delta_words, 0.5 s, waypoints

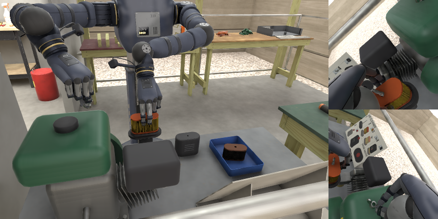R -210 266 517, 0 100 0, 86 0 -52, 0, tips 16 38 124, 17 52 125, 7 45 64, -10 43 57, -21 42 52. L -59 377 626, 1 100 0, -23 0 97, 37, tips 15 -20 124, 23 -72 125, 6 -72 125, -11 -43 56, -22 -41 51. Base. Camera 633, 1 48 88, 100 -2 0

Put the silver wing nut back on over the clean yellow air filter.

R up 1t501508498i501493497m500500500r500500500l500500500 L right 1 up 1 open 16t500510500i500490500m500490500r500500503l500500503 B500500500
